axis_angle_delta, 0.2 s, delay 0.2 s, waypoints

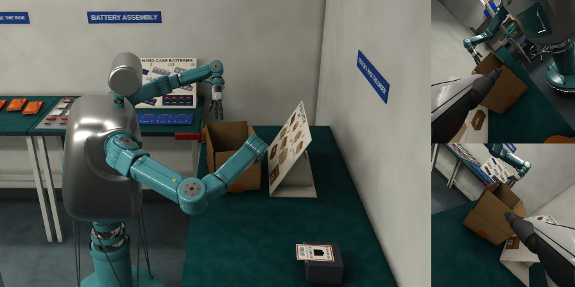R 553 -222 156, 3 10 -99, 28 95 11, 29, tips 55 104 74, 27 143 97, 4 153 102. L 561 323 184, 0 -5 -100, 12 99 -5, 28, tips 56 -104 74, 27 -140 101, 4 -154 102. Base. Camera 73 -1706 1066, 21 87 -45, 97 -24 -1

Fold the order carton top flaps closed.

right position: 0.0 0.0 0.1; rotation: -0.91 0.40 -0.12 0.1; gripper: 3.0; middle: 0.0 0.0 0.0
left position: -1.9 0.0 -2.8; rotation: -0.27 0.04 0.96 11.0; thumb: 0.0 0.0 0.0; index: 0.1 -0.3 -0.4
base: 0.0 0.0 0.0
